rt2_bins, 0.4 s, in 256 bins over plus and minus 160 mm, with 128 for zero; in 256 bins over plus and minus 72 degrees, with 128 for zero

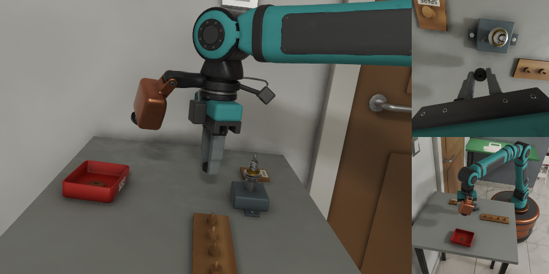R 640 -610 57, 0 0 -100, -12 99 0, 26. Camera 825 17 293, -25 -93 -27, -97 23 11

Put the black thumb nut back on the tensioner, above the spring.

0 91 148 169 129 128 156 255
